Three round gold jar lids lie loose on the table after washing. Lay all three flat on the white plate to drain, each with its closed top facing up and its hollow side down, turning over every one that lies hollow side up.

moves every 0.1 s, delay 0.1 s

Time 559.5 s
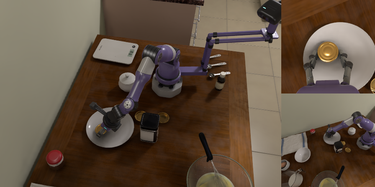C550 R462756412466592519548500588057

R501504499491500484500
R501504499491500484500
R501503499491500485500
R501502499492500486500
R500501500495500491500
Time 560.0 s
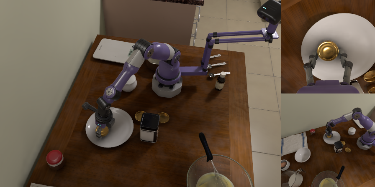C550 R462758411495600503549500587057

hold
hold
R500501500500500500510
R500501500500500500509
hold
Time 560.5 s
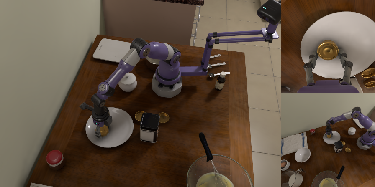C550 R462758411500600500548500587056

hold
hold
hold
hold
hold
R500490500
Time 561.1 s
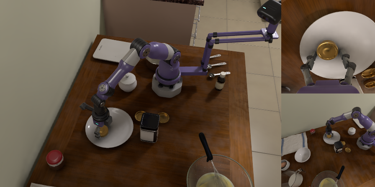C550 R462758411500600500548500587066

R502481501499499499507
R513480506498497495500
R525483513497494491500
R532487518495492487500
R536491521495490485500
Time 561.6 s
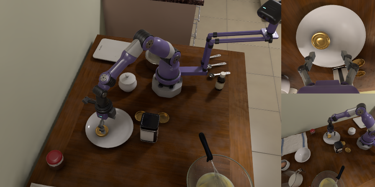C550 R471749416512599495541499591073

R537495521495490485500
R537498521495490485500
R538500521495490484500
R537501520496491484500
R532503518496492486500
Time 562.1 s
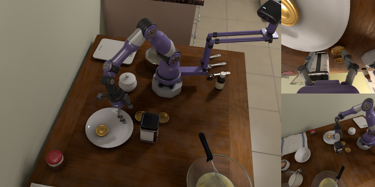C550 R492748428540591491524499597073

R527505515497493488500
R519504510498495491500
R511503506499497495500
R505502503
R501501501500500499500
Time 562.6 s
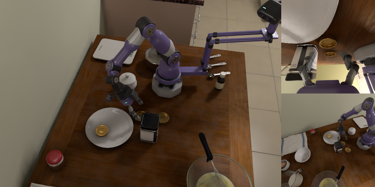C550 R501749433552585492516500599073

R500500500
hold
hold
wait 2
R501509499
R503517499
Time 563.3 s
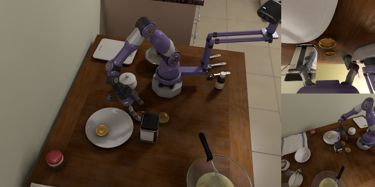C550 R501751432552585491516500599073

R504518499
R503515499
R502510500
R501506500
hold
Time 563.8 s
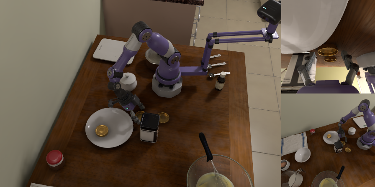C550 R502758432552585492516500599073

hold
R499500500500500500481
hold
R500500500
hold
hold
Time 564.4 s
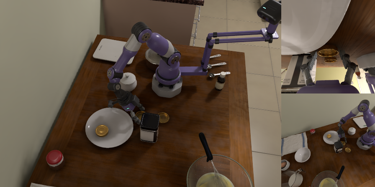C550 R502758432552585492516500599057

hold
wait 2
R500490502501499505500
R499479504502499510500
R496475503503499514500
R493476499503499517500
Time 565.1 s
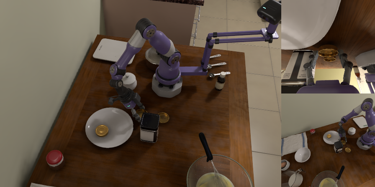C550 R502752433543590493515500599057

R488480492503498518500
R483485486503498519500
R480490479503499519500
R479492473502499519500
R480494469501498519500
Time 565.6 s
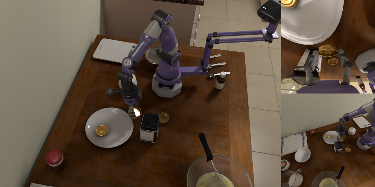C550 R493743426510600500513499599057

R482495468500498519500
R484495467500498520500
R486496467501499520500
R488498468501498519500
R490499469501498519500
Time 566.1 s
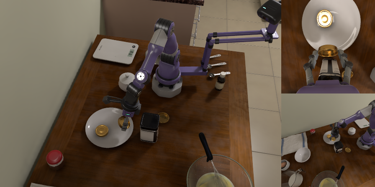C550 R484741408474596502510501600057

R492500471501498520500
R494501473501498520500
R495502476501498519500
R495503477501498519500
R495505479501498519500
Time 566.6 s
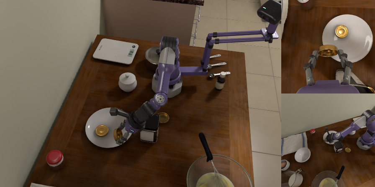C550 R481741393441581502506501600057

R496506480501498520500
R497508482501498520500
R497510484501497519500
R497513486501497519500
R498515488500497518500
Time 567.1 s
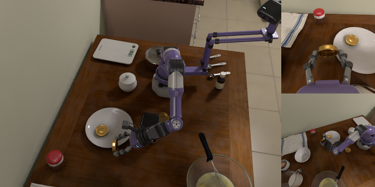C550 R479745383416554501501500600057

R499514491500497515500
R499512495500498512500
R500507498500499507500
hold
hold
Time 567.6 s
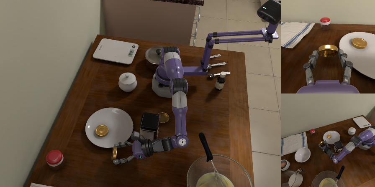C550 R478750380406534498498500600057

hold
R499506499
R499512499
R499511500
R500507500
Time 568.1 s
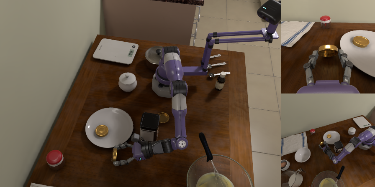C550 R478754380406534498498500600057

R503505500
R505503500
R506503500
R505503500501500498500
R504502500501500492500
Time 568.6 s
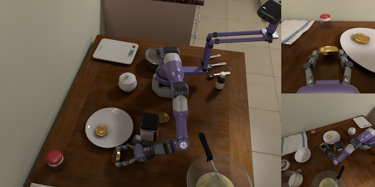C550 R480755380406535498498500600057

R504502501500500485500
R503502501500500482500
R502502501501500482500
R502502500501500482500
R502502500501501482500
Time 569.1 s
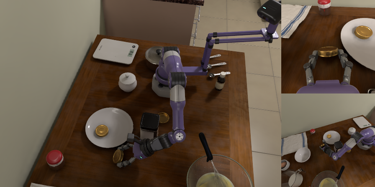C550 R482756380421562498498500600057

R502503500500500482500
R502503501500500482500
R502503501500500482500
R502503500501500482500
R502503500501500482500
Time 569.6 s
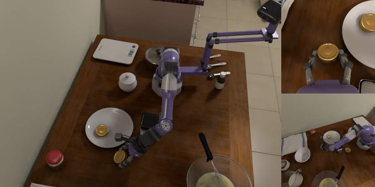C550 R483757380446584499498500600057

R501503500500500482500
R501504500500500482500
R501504499500500482500
R501503499500500483500
R501503500500500482500
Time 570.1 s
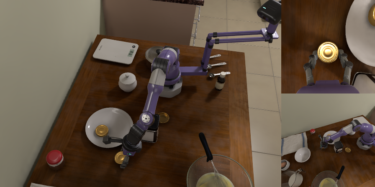C550 R484759380478597500498500600057

R501503500500500482500
R501499501500501484500
R504484504500503490500
R506470510499504497500
R502468524500506500500
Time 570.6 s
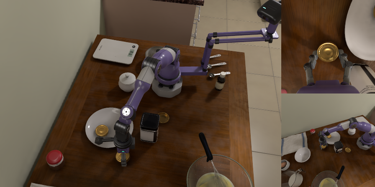C550 R486753382500600499501501600056

R496474538500507500500
R489488545500507500500
R486502548501506500500
R486511543501505500500
R489514535501504500500
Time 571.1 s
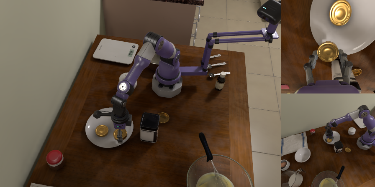C550 R481748405500600499513501599056

R493512523
R496508513501501500500
R498504506
R499502502
hold
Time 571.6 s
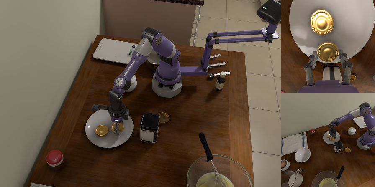C550 R479752412500600500515500599056

hold
hold
R499507499
R499514499
R499513500
R500509500
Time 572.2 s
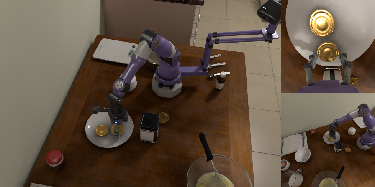C550 R479756412500600500515500599056

R500505500
R500503500
hold
hold
hold
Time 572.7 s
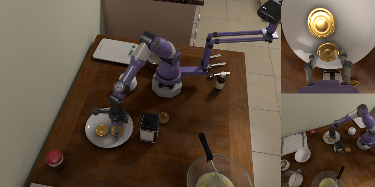C550 R478758412500600500515500599056

R500501500500500500510
R500501500500500500509
hold
hold
hold
hold
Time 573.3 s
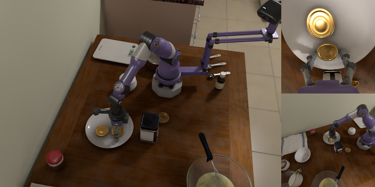C550 R478758412500600500515500599066

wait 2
R500490500
R500481497500500500507
R504480484499500502500
R508484470498499504500
R513486461497498505500
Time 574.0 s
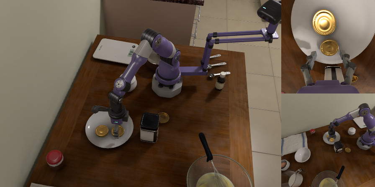C550 R480751407498600499515502599066

R518487457497497506500
R524489457497497506500
R529493459496497507500
R535496465496498507500
R540498470496498507500
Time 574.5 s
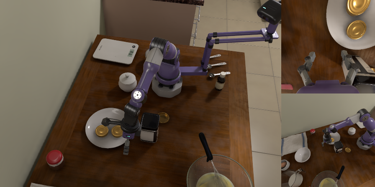C550 R492745384486599493509509599073

R544500479496498507500
R547502489497498508500
R547502503498498509500
R544503515498498510500
R538504527499498511500
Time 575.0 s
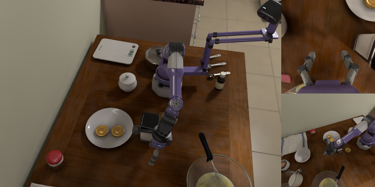C550 R517745379471595487504515599073

R531504537500497512500
R522505543501497512500
R515506547502497514500
R507505547502497516500
R502504545503496516500
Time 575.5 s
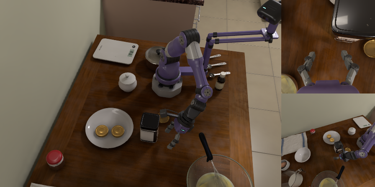C550 R531748401448584484494515599073

R500504540504497517500
R499504536504498518500
R498503534505498518500
R498503533505498517500
R499502529504498515500
